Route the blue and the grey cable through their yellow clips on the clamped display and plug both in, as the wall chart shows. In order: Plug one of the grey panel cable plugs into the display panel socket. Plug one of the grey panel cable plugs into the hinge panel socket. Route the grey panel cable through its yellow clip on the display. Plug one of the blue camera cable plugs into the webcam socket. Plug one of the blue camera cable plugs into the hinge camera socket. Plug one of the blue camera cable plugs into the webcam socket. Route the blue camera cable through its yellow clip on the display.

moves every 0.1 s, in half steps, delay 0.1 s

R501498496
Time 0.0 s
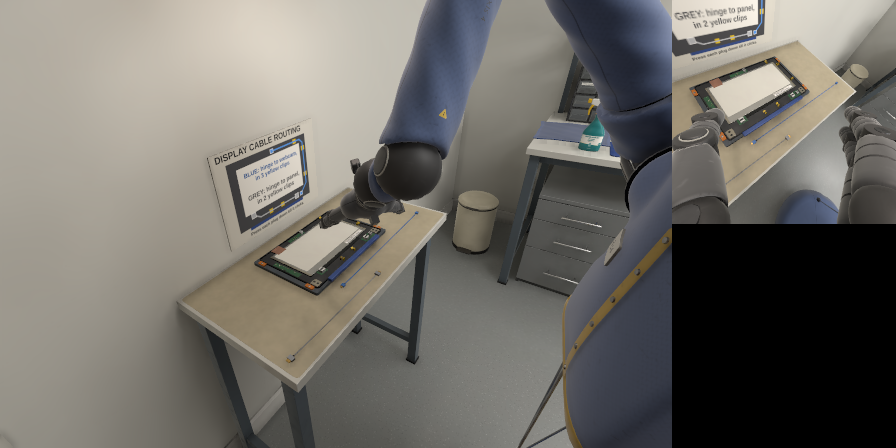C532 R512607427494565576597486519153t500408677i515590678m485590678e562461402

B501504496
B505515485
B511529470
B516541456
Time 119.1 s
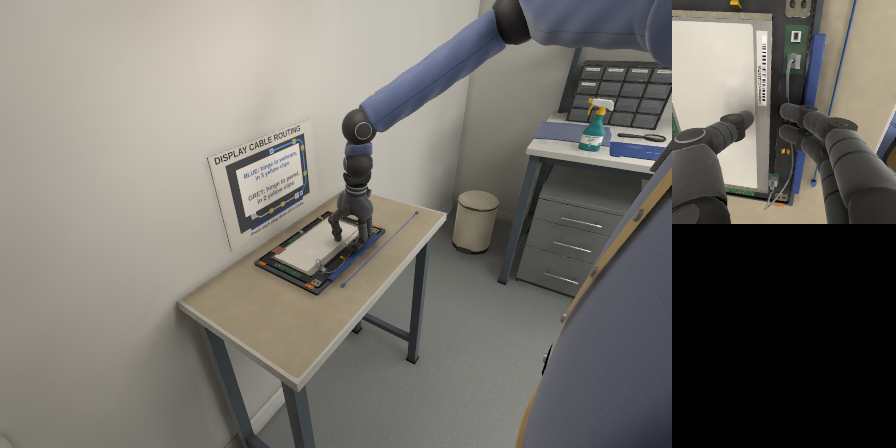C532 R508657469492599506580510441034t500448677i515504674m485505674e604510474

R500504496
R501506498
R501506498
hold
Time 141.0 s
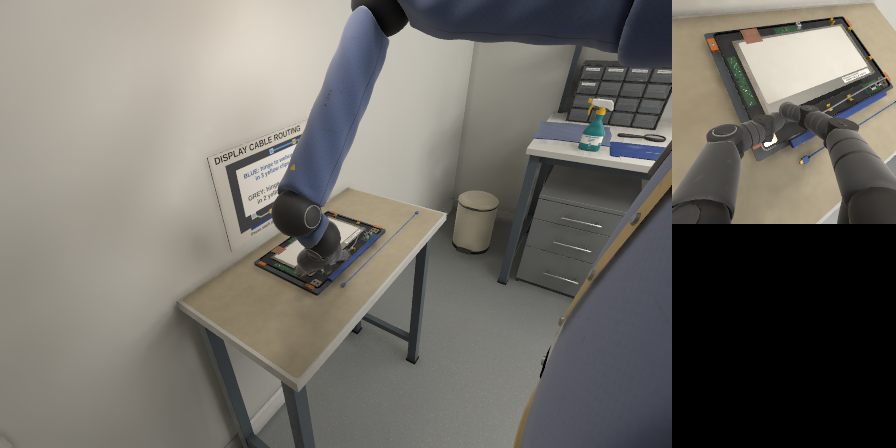C532 R483652436488576564590481539022t500489676i515506675m485560678e525501439

hold
R499496497
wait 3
R500502500
R500504500
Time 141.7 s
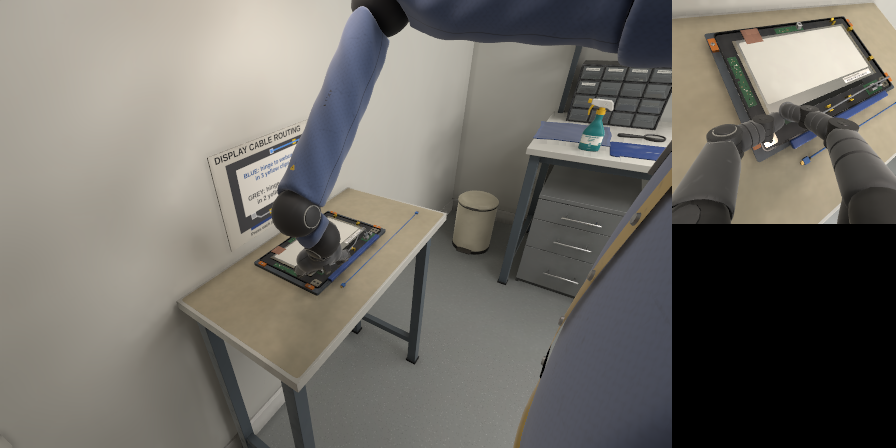C532 R482652436488576564590481539022t500489676i515506675m485560678e525501439

R500506500
R500506500
R500506500
R500506500
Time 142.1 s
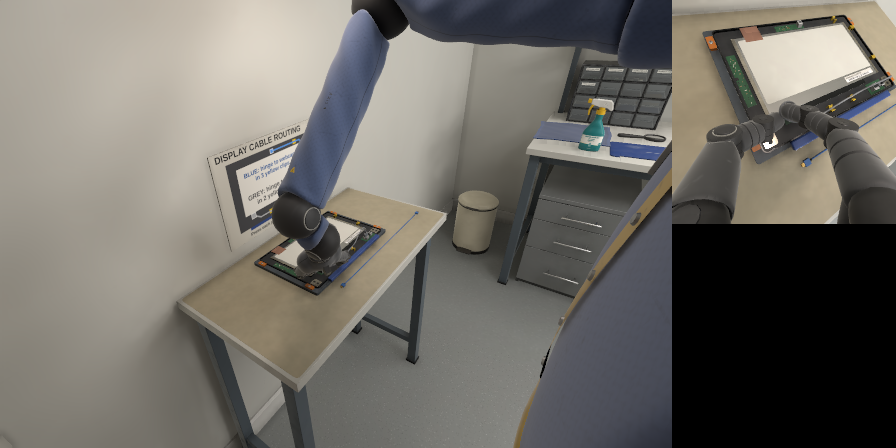C532 R482653437488576564590481539022t500489676i515506675m485560678e525502440

hold
R498500499
hold
hold
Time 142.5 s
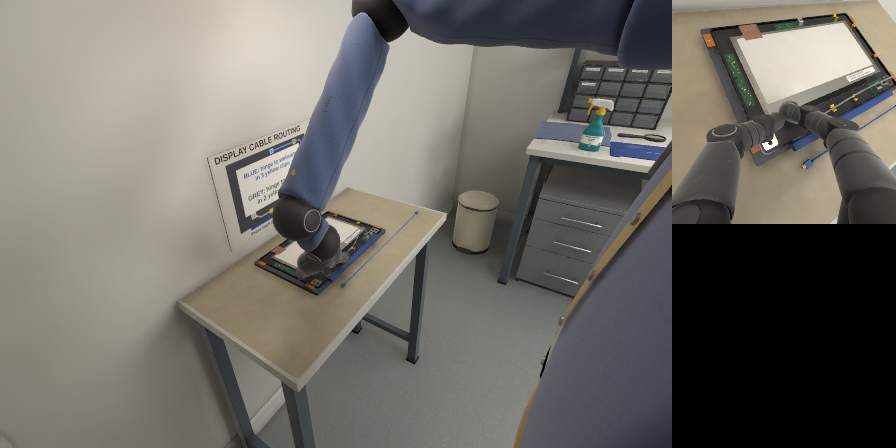C532 R482655437488576564590481539022t500489676i515506675m485560678e525503440

R501498496
hold
hold
hold
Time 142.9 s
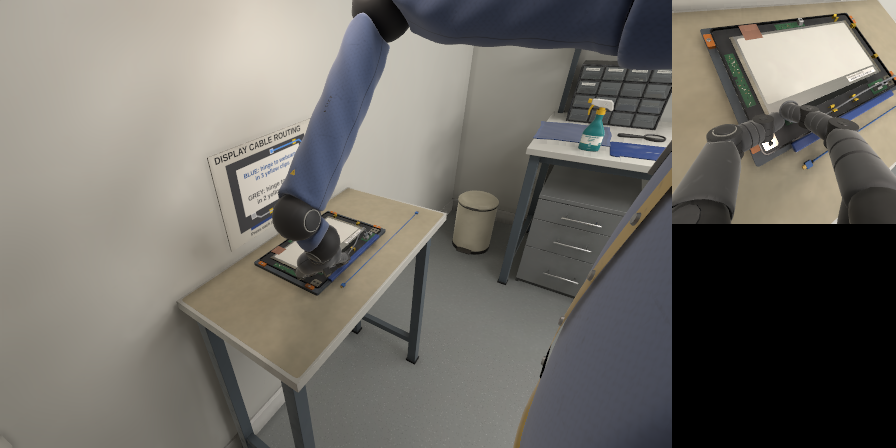C532 R482655437488576564590481539022t500489676i515506675m485560678e525503440

Rt500483500
hold
Rt500483500
hold
hold
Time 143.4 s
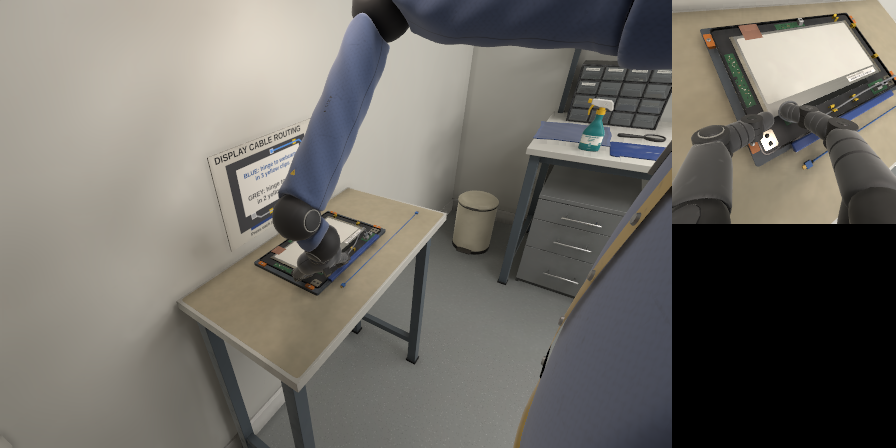C532 R482655437488576564590481539037t500473676i515505674m485560678e525503440

hold
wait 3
R507496494
R512492492
R514486491
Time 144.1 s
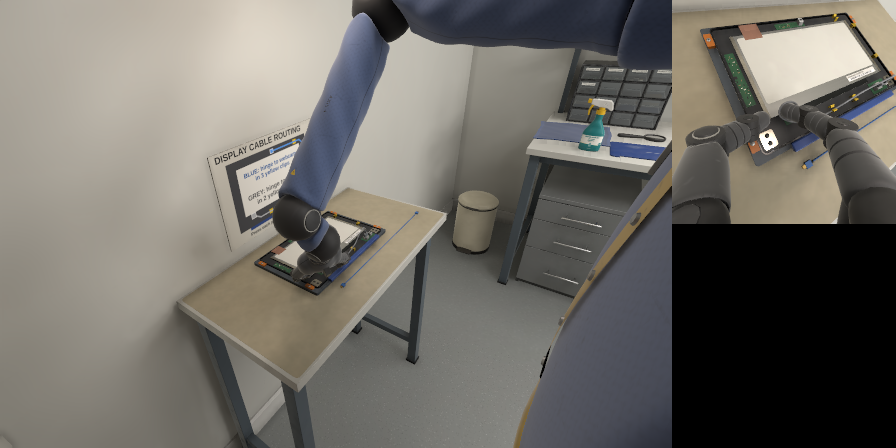C532 R483655437488576564590481539040t500470676i515505674m485560678e525503440

R513482488
R513474490e504480501
R511468494
R513462499
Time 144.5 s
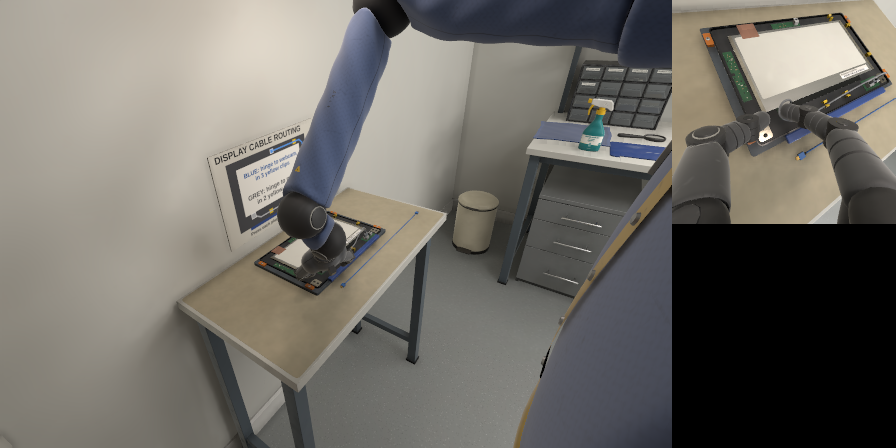C532 R486652435488576564590481540040t500470676i515505674m485560678e525501440

R516462504498502499500
R516464513495508502500
R514470518492512503500
R514480520489518506500
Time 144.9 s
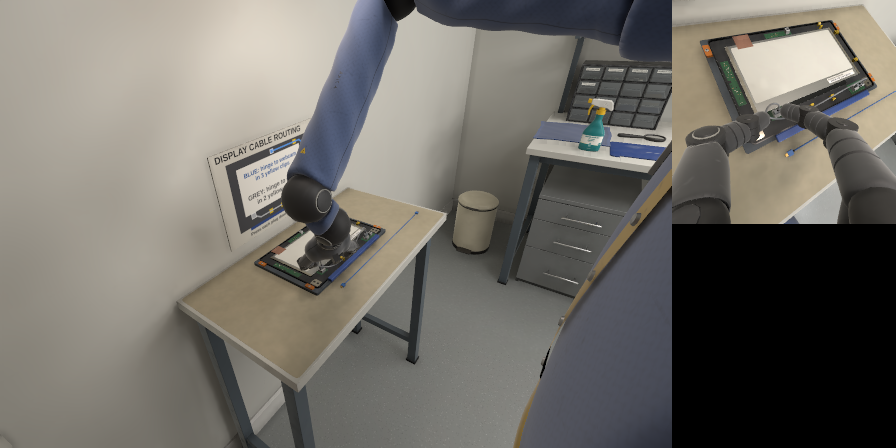C532 R488644437489577563591483538040t500470676i515505674m485560678e530494443

R514488520486524508500
R513492522484526509500
R511494521481526510500
R511494521481526510500
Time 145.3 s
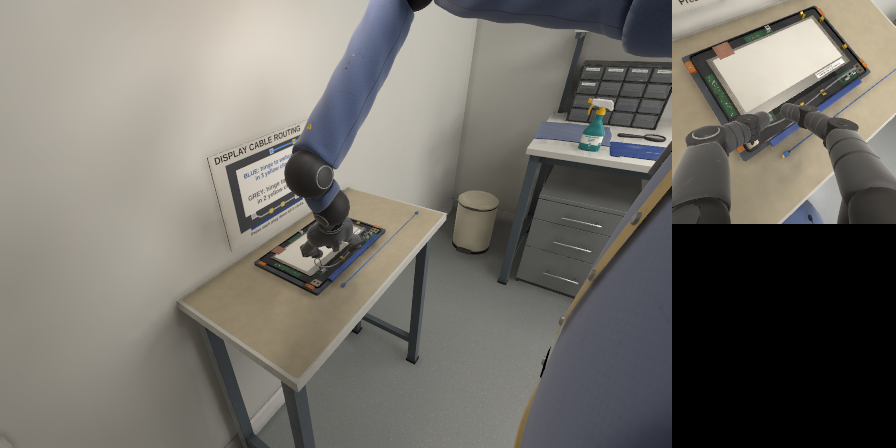C532 R492642442494583555597492523040t500470676i515505674m485560678e544491452

R511494521481526510500e579512546
R513492522481526510500e590532550
R513494522481526510500e593534549
R515494523483528511500e576518536
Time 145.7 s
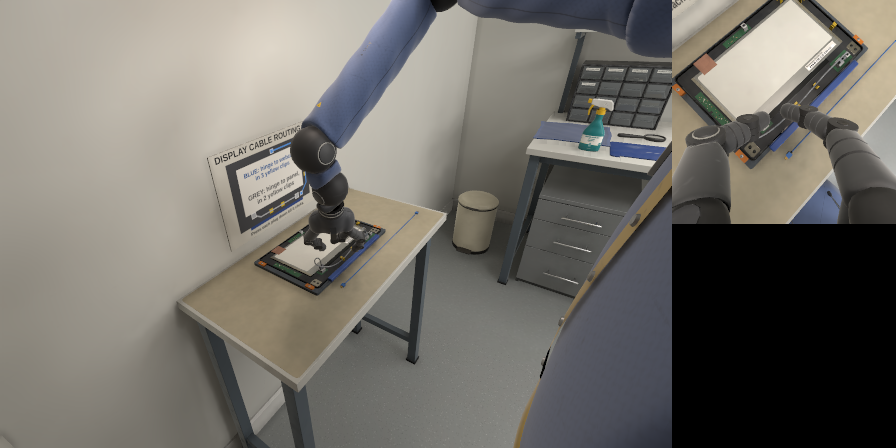C532 R494641446498589546600500506040t500470676i515505674m485560678e556493459

R512494524483528511500
R512494520483526511500
R513492522481526510500
R514496525481526510500
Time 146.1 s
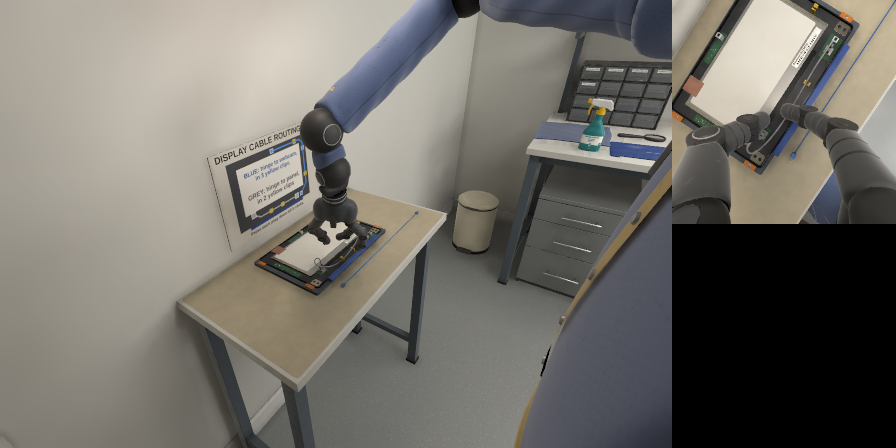C532 R497641451499594535599506486040t500470676i515505674m485560678e571495466

R515500527481526510500
R516504525483526511500
R517508528483526511500
R518510531483526511500
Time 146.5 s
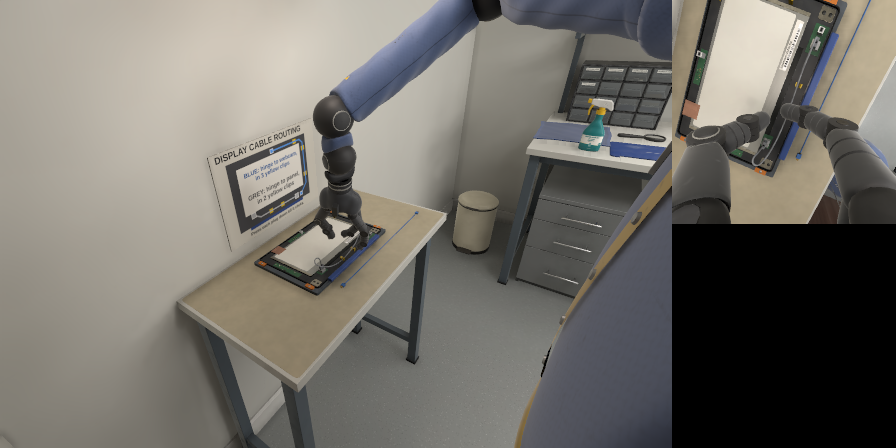C532 R500641457498597522594510466040t500470676i515505674m485560678e585498470

R520510531483526511500
R518510531483524511500
R516508525486522509500
R511506517489516506500
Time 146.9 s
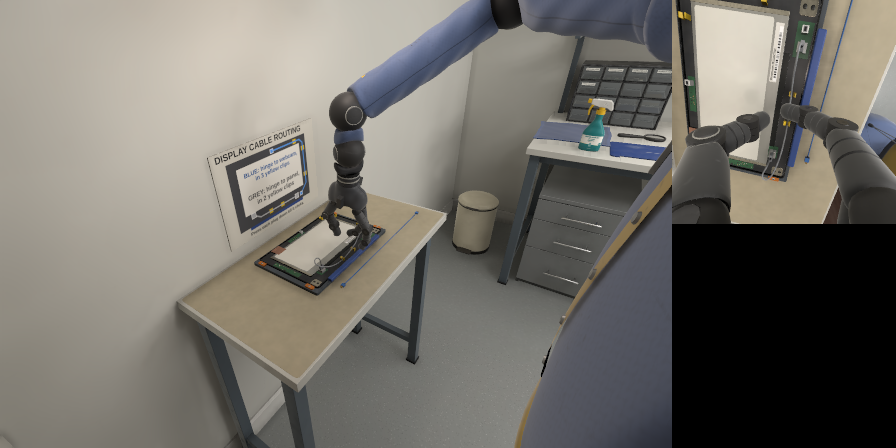C532 R504644463494599511585511448040t500470676i515505674m485560678e599503473

R506502507
R503498499497502501500
R501496498e500498500
hold
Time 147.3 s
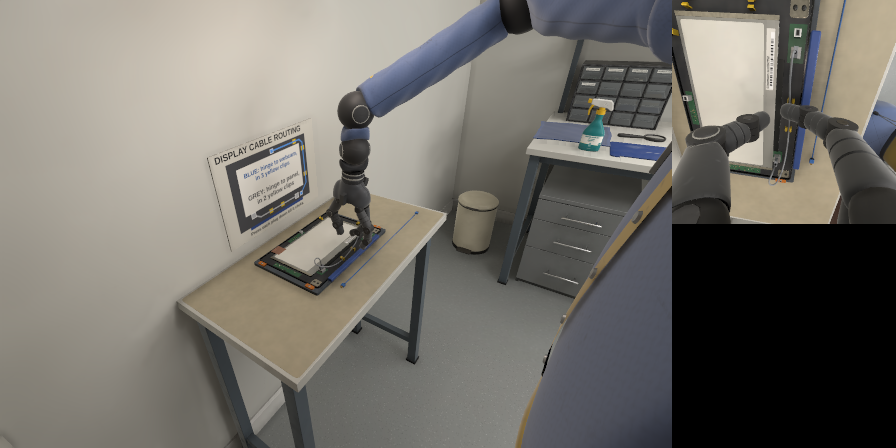C532 R505645466492599506580510441040t500470676i515505674m485560678e604505474

hold
hold
hold
Rt500484500m500488500
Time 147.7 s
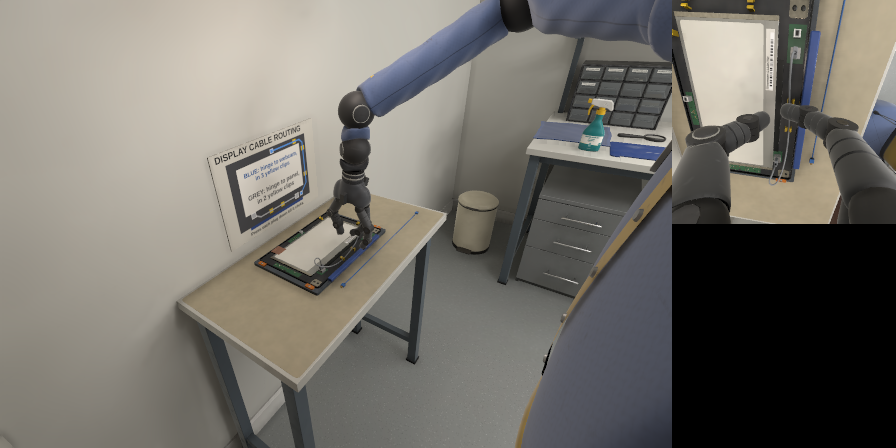C532 R506645466492599506580510441040t500470676i515505674m485560678e604504474

Rt500482501m500481501
Rm500481500
Rt500493500m500483500
Rm500483500
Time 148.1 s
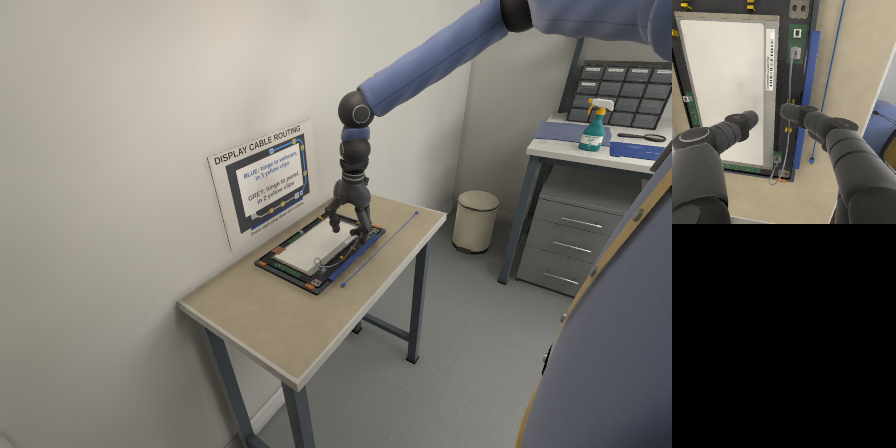C532 R506645466492599506580510441048t500453677i515505674m485543678e604504474

Rm500485500
Rm500485499
Rm500484498
Rm500484497
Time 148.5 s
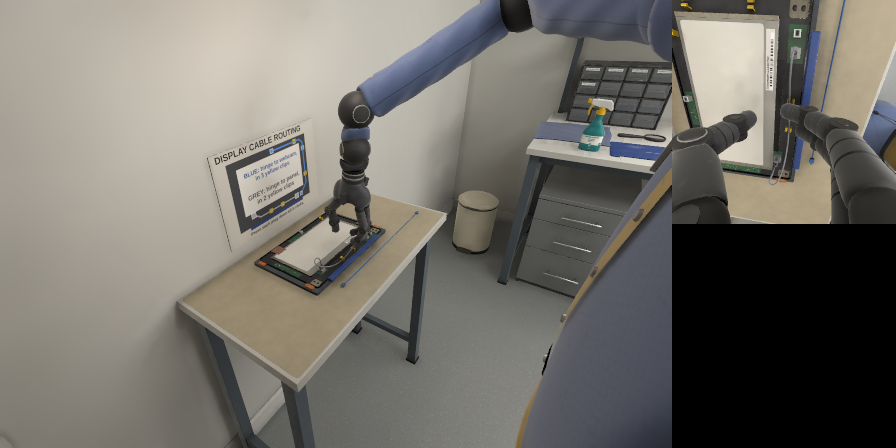C532 R506645466492599506580510441041t500452676i515505674m485525678e604504474

Rm500484497
Rm500486497
hold
R501500498
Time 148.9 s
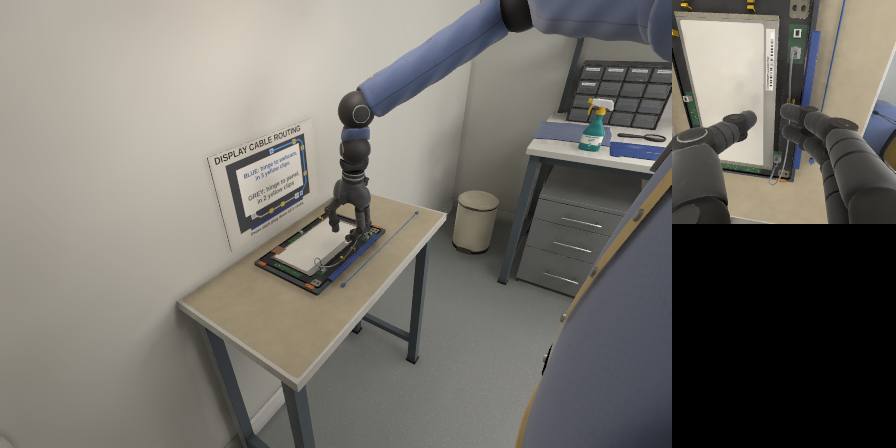C532 R506645466492599506580510441032t500452676i515505674m485507675e604504474

R504512506
R508524512
R509528514
R507524509
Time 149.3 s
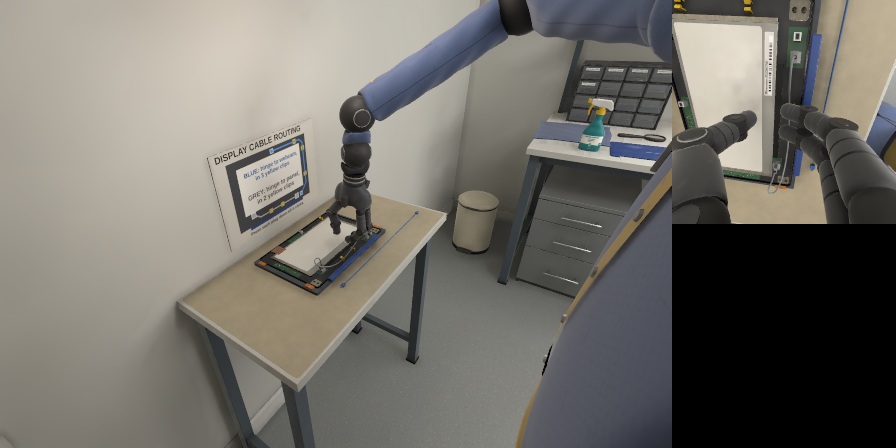C532 R507649468492599506580510441030t500452676i515505674m485504674e604506474

R503520503
R501516498
R500514496
R500512496
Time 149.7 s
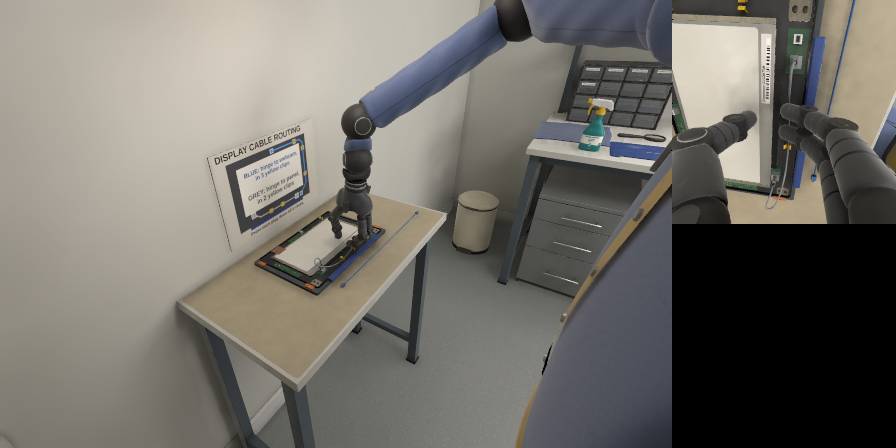C532 R507654469492599506580510441030t500452676i515505674m485504674e604509474

R501510496
R501508496
R501508496
R499508497
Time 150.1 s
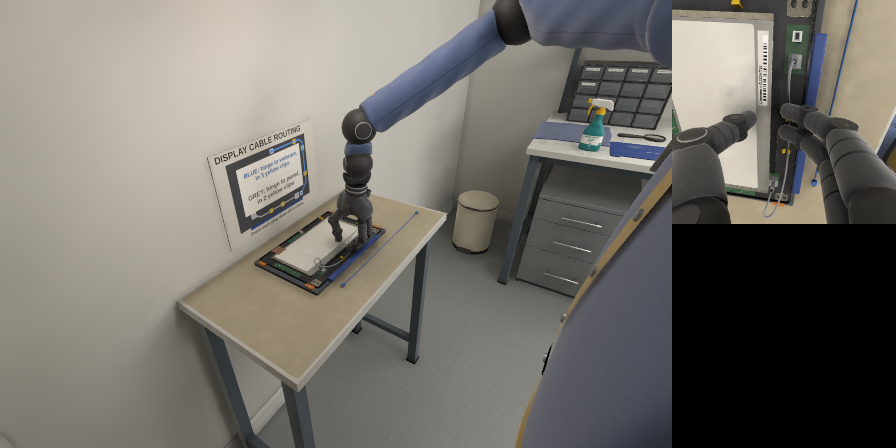C532 R507657469492599506580510441030t500452676i515505674m485504674e604511474

R499506497
R500506496
hold
hold
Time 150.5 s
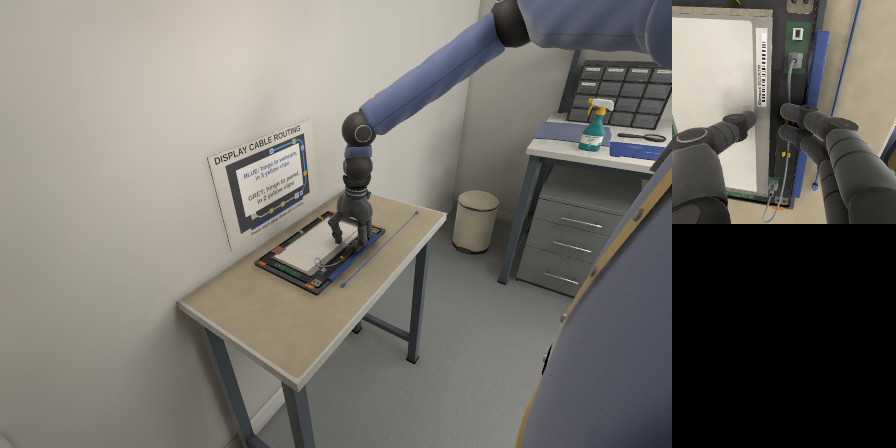C532 R507658469491599506580511441030t500452676i515504674m485504674e603512474

R501500498t500500501
Rt500501501
R501498498
R501486496
R500472494e499486502
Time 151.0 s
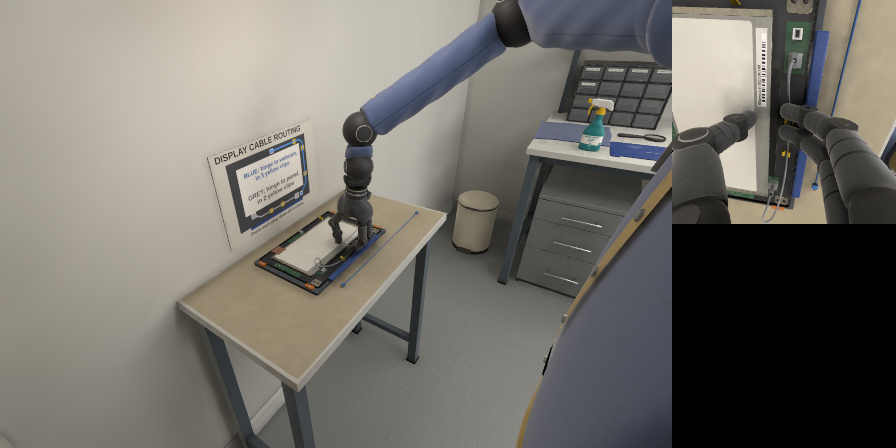C532 R507658469491599507580511441030t500452677i515504674m485504674e604512474

R501458487500502500500e504476500
R503452482501504498500
R503458480503510499500
R502470477503518497500
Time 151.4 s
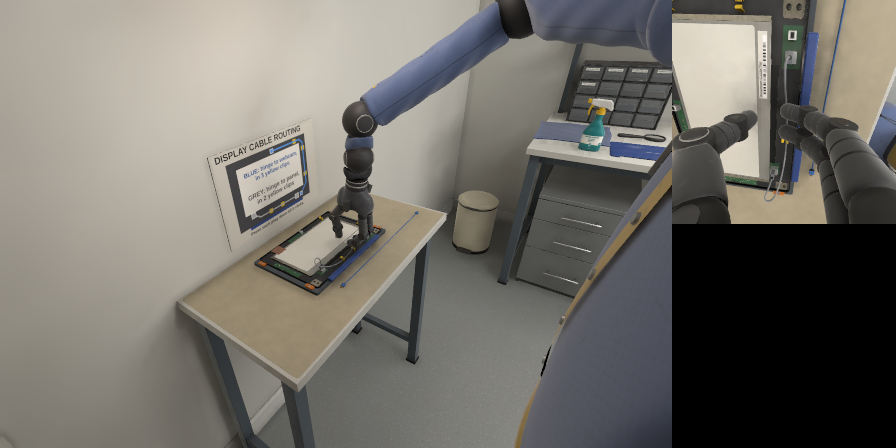C532 R508650467492599507579511440029t500453677i515504674m485504674e605507474

R502486477506526496500
R502494477506530496500
R502500477507532494500
R501498475507532494500
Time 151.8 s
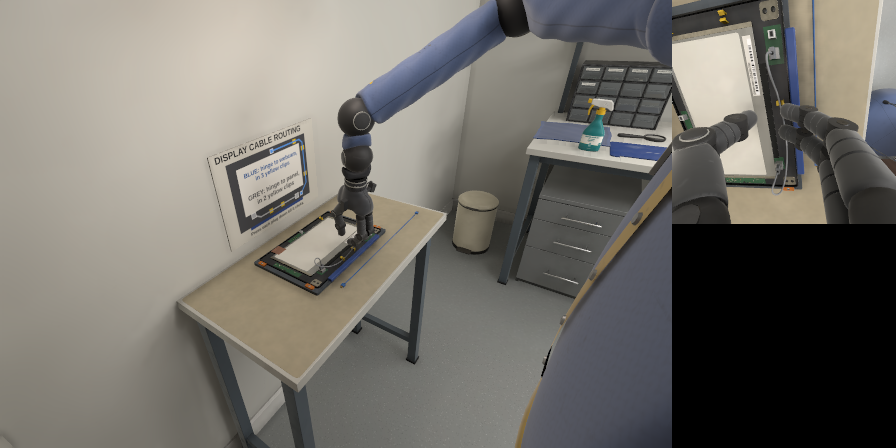C532 R509648463495599512566512426029t500453677i515504674m485504674e602506474

R501498475508534497500
R502500477508534497500e464506494
R504502478507532494500e453504493
R502500477507532494500
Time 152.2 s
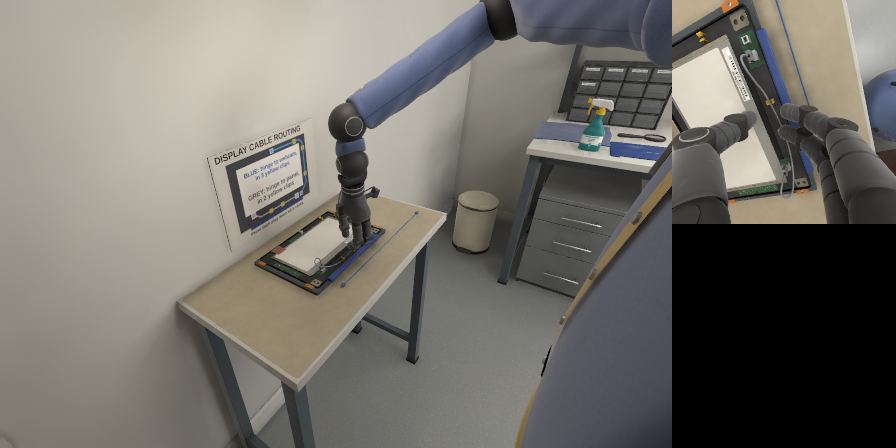C532 R509648458503598518545515412029t500453677i515504674m485504674e593507472

R502500477508534495500
R502500477508534497500
R502502477506532496500
R502500477507532494500
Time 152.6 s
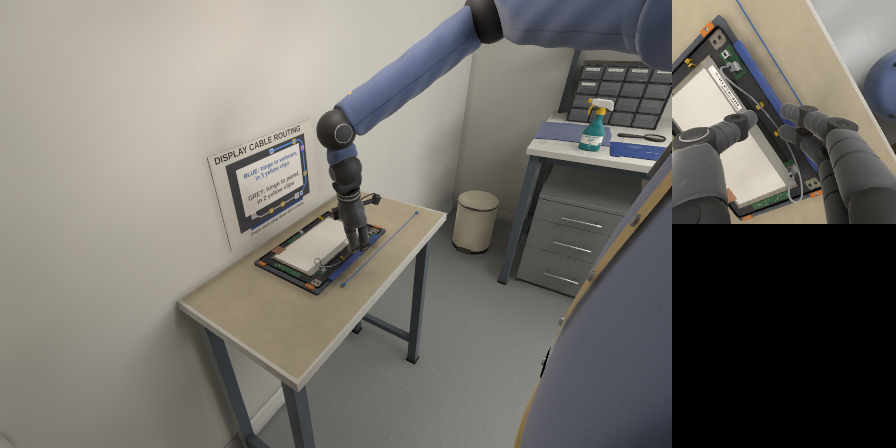C532 R510649455509597521525518405029t500453677i515504674m485504674e587509471

R502498477508534495500
R500500477508534495500
R502500477507532494500
R502500477506532496500
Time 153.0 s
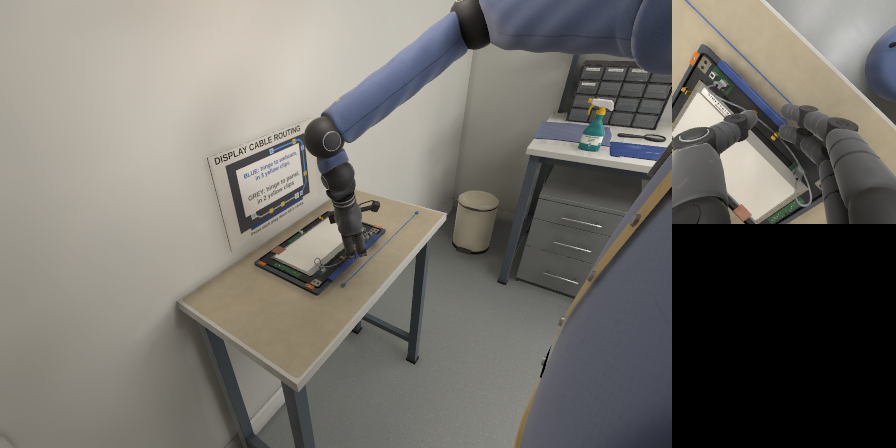C532 R510649451517596523503522403029t500453677i515504674m485504674e579511469

R502500477508532497500
R502500479508534495500
R502500479507534494500
R502500477507532494500
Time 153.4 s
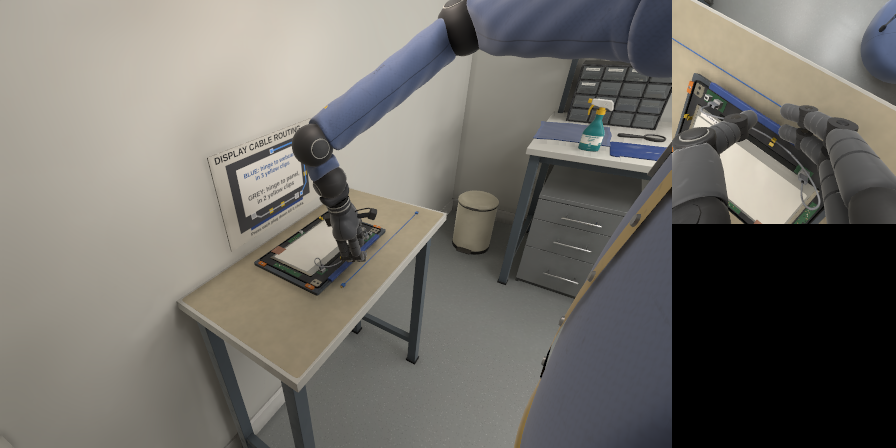C532 R511650447526594522480528406029t500453677i515504674m485504674e572514467

R504500478508532497500
R502500479508532497500
R503500482506530496500
R500498483506526496500
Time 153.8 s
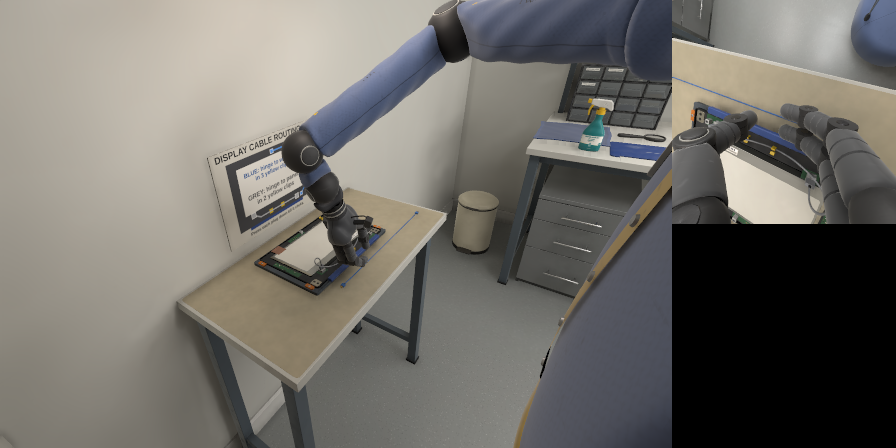C532 R512650443533592520460533415029t500453677i515504674m485504674e566517465

R501498487503518497500
R499498491503512499500
hold
hold
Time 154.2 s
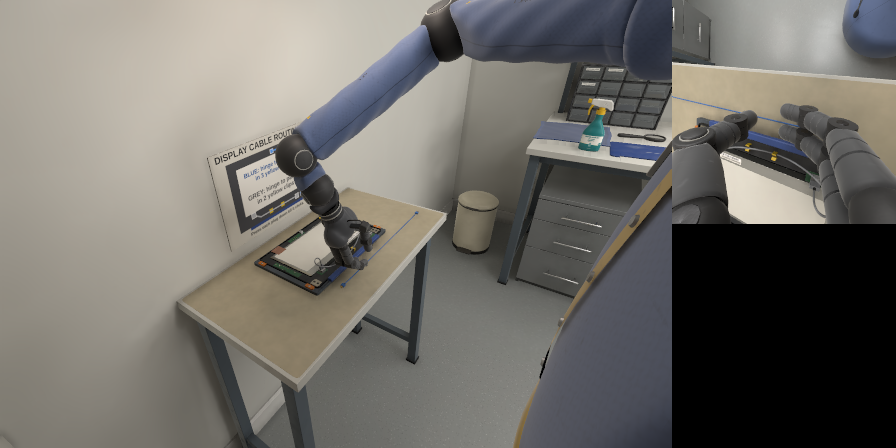C532 R512651441537591518450536421029t500453677i515504674m485504674e562516463

hold
R501496496
R501496498500498500500e493482497
R500494506497486501500e490466498
R497492514495474502500e494452498
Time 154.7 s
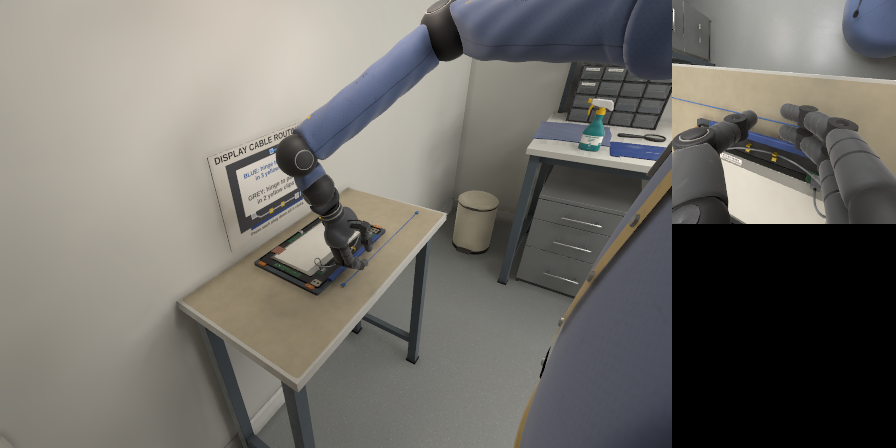C532 R512651441537591518450536421029t500453677i515504674m485504674e561515463

R497492518492468503500e502446501
R500492517492466503500e511458504
R500492517494466504500
R497490520493466506500
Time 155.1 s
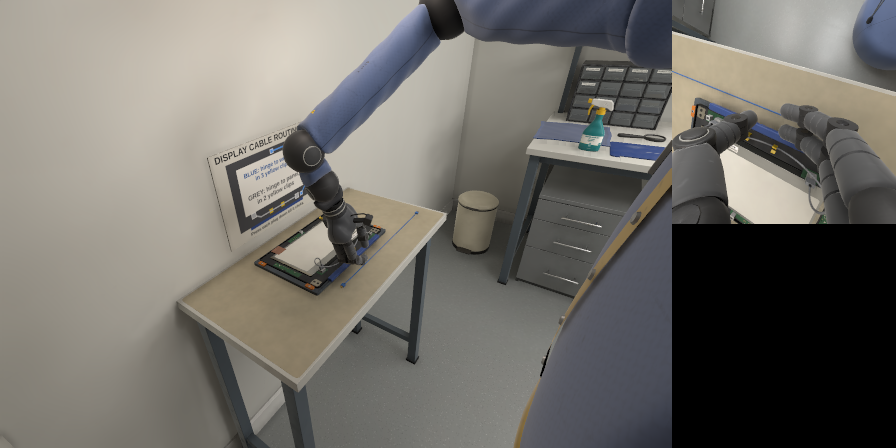C532 R512650444531593521468531410029t500453677i515504674m485504674e561504463

R497492518493468506500
R499492519494468504500
R497492518494466504500
R498492521492466503500
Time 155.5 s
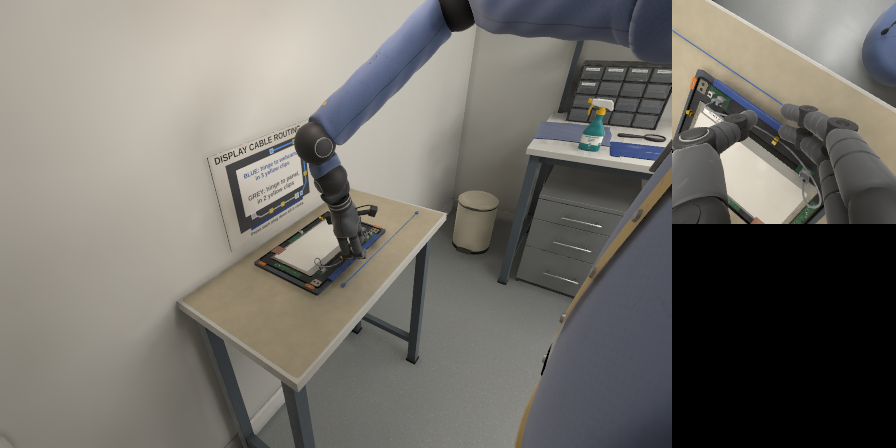C532 R511649449523595523489526404029t500453677i515504674m485504674e567501465

R497492518492468503500
R499492519494468504500e550502515
R498492516493466506500e557520518
R499492519493466506500e559520519
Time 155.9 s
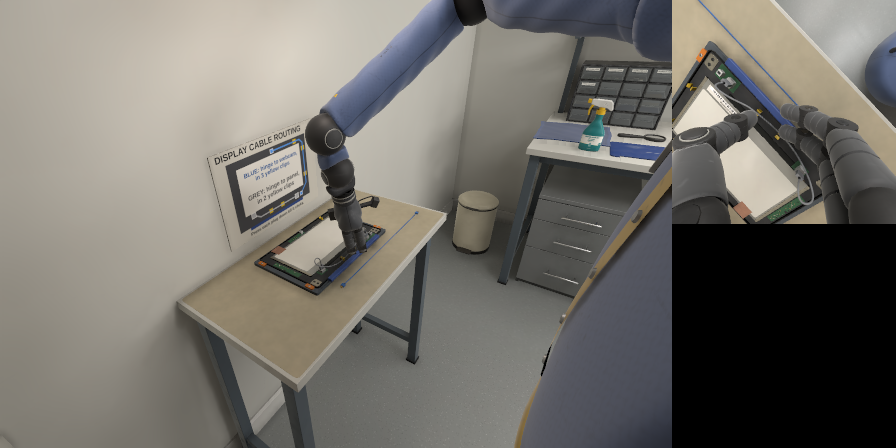C532 R510648454515596522512521403029t500453677i515504674m485504674e575499468

R497490520493468506500e554502515
R497496518494468504500e549516512
R497494518494466504500
R498490521492466503500
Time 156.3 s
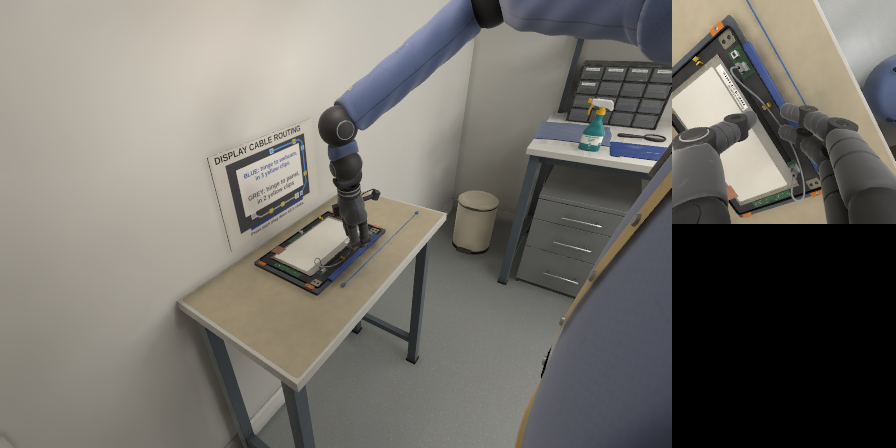C532 R509647459506598520538516409029t500453677i515504674m485504674e589502471

R498494521492468505500e554516510
R497492520493468506500e562530511
R499498519494468504500e550528509
R497502518494468504500e536514506
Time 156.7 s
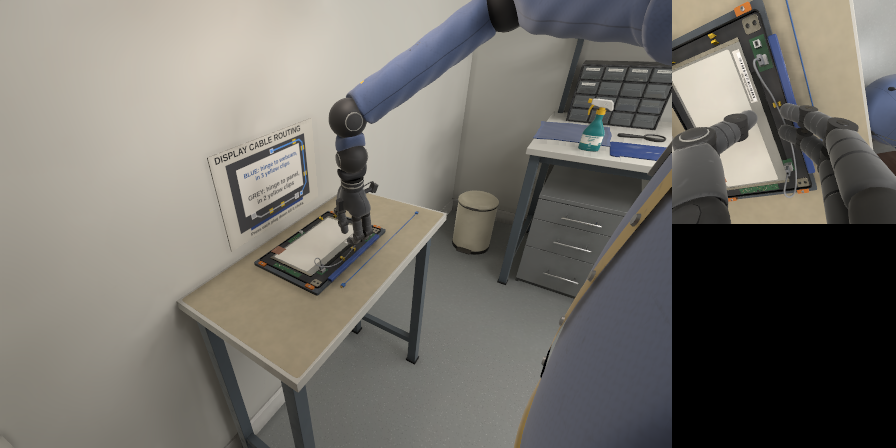C532 R509646463499599515558513420029t500453677i515504674m485504674e599505473

R496512516494470504500
R498518516494472504500
R499520515494474504500
R498520512496478505500
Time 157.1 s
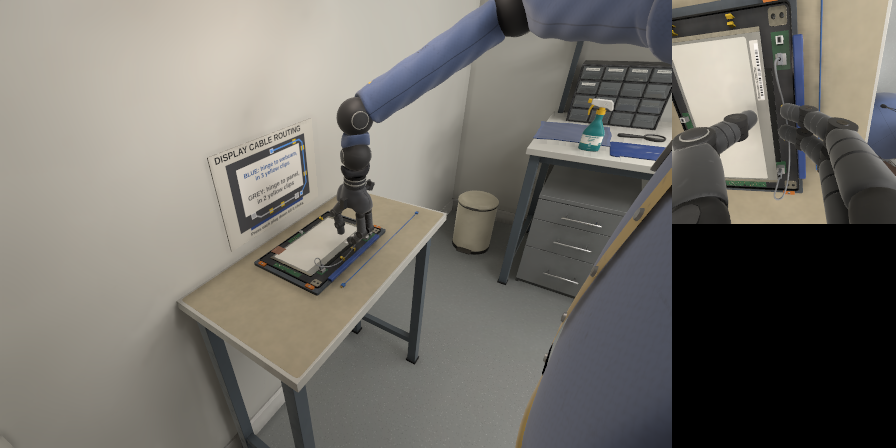C532 R508649467495599510572511432029t500453677i515504674m485504674e603507474

R500514506497484503500
R501506503499492502500
R500500500
hold
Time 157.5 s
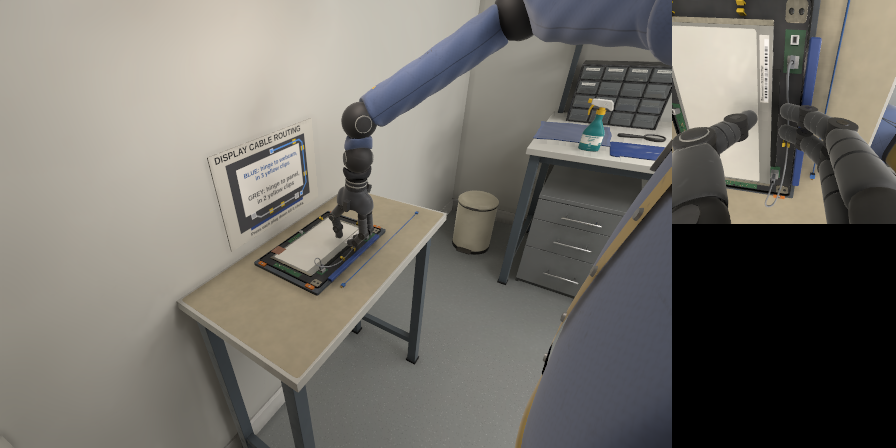C532 R508652469492599507580510441029t500453677i515504674m485504674e605508474

R501496498500500500500
hold
hold
hold
R500506496502496505500
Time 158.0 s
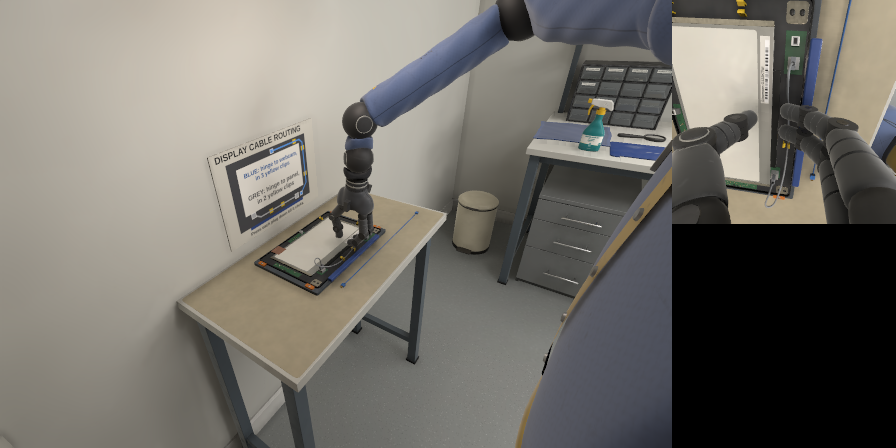C532 R508653469492599507580511441029t500453677i515504674m485504674e605509474

R500512494505494508500
R504516495507494509500
R501512496507494509500
R501510496
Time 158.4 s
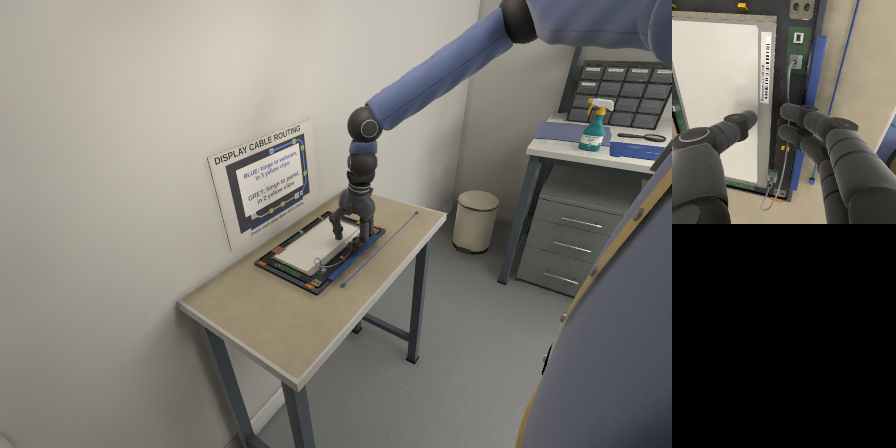C532 R508655469486599510581517444029t500453677i515504674m485504674e609511474

R500508496503498503500
R500508496
R501508498
R501504498
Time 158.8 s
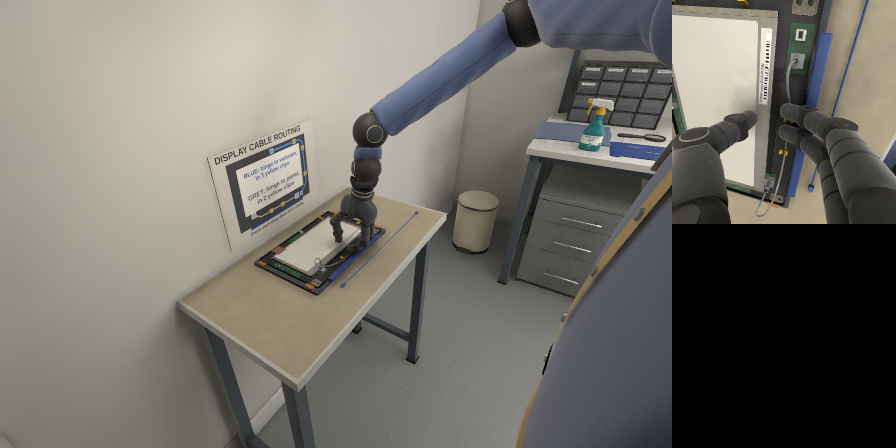C532 R508658469484598511582519446029t500453677i515504674m485504674e610513474

R499504497
Rt500499499m500501500
Rm500503501
Rm500505501
